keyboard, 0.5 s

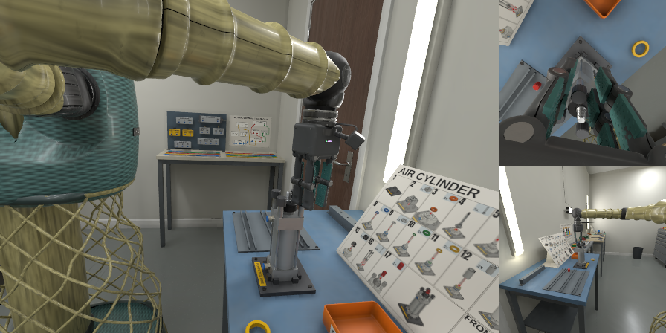R 132 158 443, 0 100 1, -84 0 -54, 26. Base. Camera 376, 1 22 97, 100 -6 0

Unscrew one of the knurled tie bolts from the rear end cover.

> a16 s1 e51
